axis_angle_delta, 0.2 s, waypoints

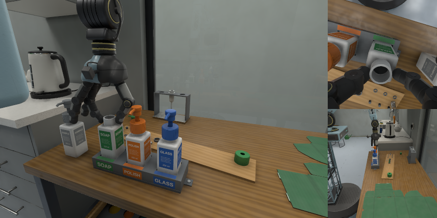R 499 116 161, -2 2 -100, -21 98 2, 34, tips 0 -30 175, 30 95 176, 0 27 178, -30 99 175. Base. Camera 130 -193 339, 89 33 -32, 35 -94 0

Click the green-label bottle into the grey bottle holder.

position: 0.0 0.0 -0.2; rotation: -0.13 0.11 -0.99 0.2; gripper: 1.9; thumb: 0.0 1.8 -0.6; index: 0.0 0.0 0.0; middle: 0.0 -2.8 -1.2; ring: 0.0 0.0 0.0
base: 0.0 0.0 0.0
